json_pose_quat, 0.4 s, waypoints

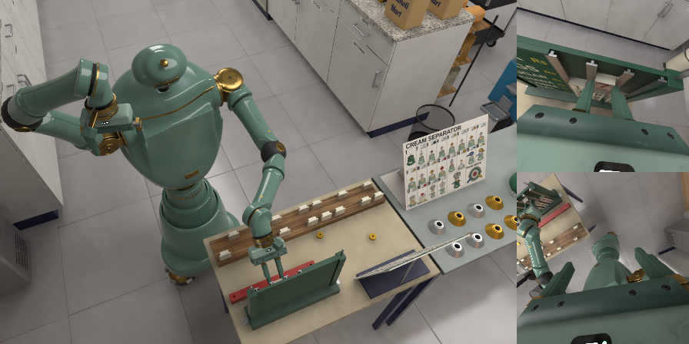R 338 -221 633, 5 -1 -100, -43 -90 -2, 110. L 706 22 205, 70 -12 -70, -17 -99 0, 31. Base. Camera 1067 -272 1364, -51 33 -79, 54 84 0
{"right": {"position": [0.338, -0.221, 0.633], "rotation": [0.002, -0.975, 0.218, -0.026], "gripper": 0.110}, "left": {"position": [0.706, 0.022, 0.205], "rotation": [0.034, 0.918, -0.079, 0.386], "gripper": 0.031}, "base": [0.000, 0.000, 0.000]}

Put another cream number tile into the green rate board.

{"left": {"position": [0.704, 0.022, 0.161], "rotation": [0.033, 0.919, -0.078, 0.386], "gripper": 0.020}}
